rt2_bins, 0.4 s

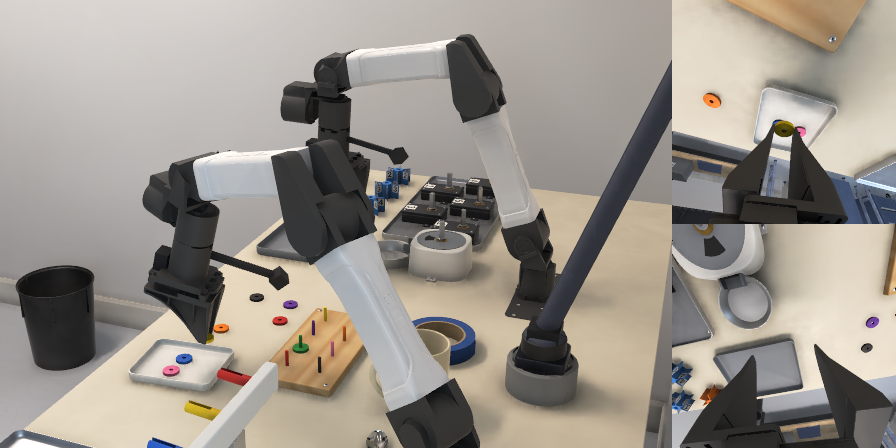R 398 -296 122, 4 2 -100, 2 100 2, 75. L 477 118 58, 24 4 -97, -18 98 -1, 24. Camera -148 1164 712, 34 -86 -37, -93 -37 -1

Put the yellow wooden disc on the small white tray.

0 128 128 128 128 128 128 0 128 129 110 128 129 128 186
